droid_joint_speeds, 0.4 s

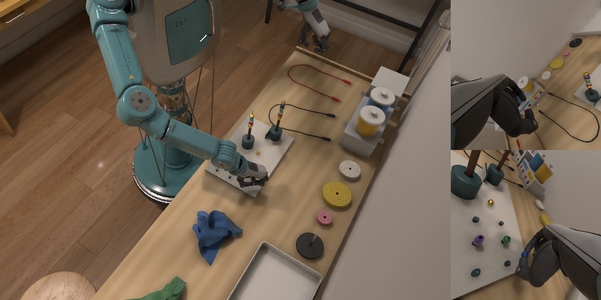R joints 63 29 -91 60 84 -26 -26, 566 -167 28, 8 -7 -99, 63 78 0, 4, tips 18 33 106, 18 59 108, 7 44 67. L joints 82 60 -76 127 53 -81 67, 459 231 304, 0 0 -100, -100 0 0, 12, tips 17 -28 107, 18 -66 108, 6 -43 74. Torso joints 400. Base. Camera 891 -759 1133, -36 47 -81, 75 66 5

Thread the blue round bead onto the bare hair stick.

[0.19, 0.26, -0.01, 1.01, -1.11, -0.39, 1.44, 0.99, 0.000, 0.000, 0.000, 0.000, 0.000, 0.000, 0.000, 0.000, 0.000, 0.00, 0.00, 0.00, 0.00, 0.00, 0.00, 0.00, 0.88, 0.000, 0.000, 0.000, 0.000, 0.000, 0.000, 0.000, 0.000, 0.000, 0.000, 0.000, 0.000, 0.000]
